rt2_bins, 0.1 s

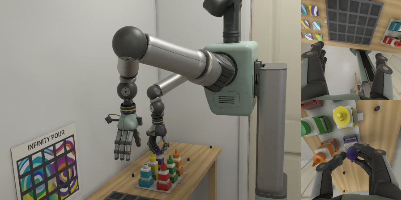R 457 -199 946, -1 0 -100, 98 -18 -1, 27, tips 0 -20 144, 23 16 145, 0 25 147, -23 16 145. L 392 275 1125, 0 0 -100, 0 -100 0, 126, tips 0 76 145, 23 -74 147, 0 -74 147, -23 -74 147. Base. Camera -159 1394 1575, 37 -91 -20, -93 -37 -4

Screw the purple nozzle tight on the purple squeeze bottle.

0 128 128 128 128 127 142 202 128 126 128 128 128 128 128 130 128 128 128 128 128 128 128 128 128 128 0 128 128 128 128 128 128 128 128 128 128 128 128 128 128 128
